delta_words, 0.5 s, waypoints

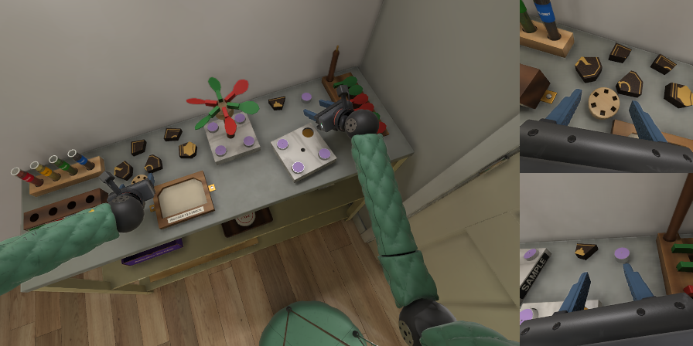R 139 767 575, -49 52 70, 82 0 57, 55. L -422 780 327, -29 68 68, 92 0 40, 79. Base. Camera 1696, -5 91 41, 100 5 0

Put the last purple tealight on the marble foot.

R left 9 down 20 away 78 tipaway 1 cw 1 L up 1 near 1 tipaway 0
